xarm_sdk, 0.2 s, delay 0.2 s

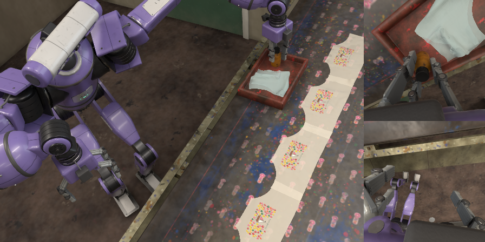R 481 -155 221, 0 0 -100, 0 -100 0, 128. L 387 720 71, -1 0 -100, 0 -100 0, 28. Camera 1105 -122 1086, -56 27 -78, 61 78 -17
right.set_servo_cartesian([481.2, -154.7, 221.0, -180.0, 0.0, 0.0])
right.set_gripper_position(849)
left.set_servo_cartesian([387.4, 719.9, 70.6, 179.9, 0.3, 0.0])
left.set_gripper_position(184)

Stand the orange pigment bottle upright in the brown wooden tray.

right.set_servo_cartesian([481.3, -154.1, 220.9, -180.0, 0.0, 0.0])
right.set_gripper_position(850)
left.set_servo_cartesian([387.4, 719.8, 68.6, 180.0, 0.4, 0.0])
left.set_gripper_position(265)
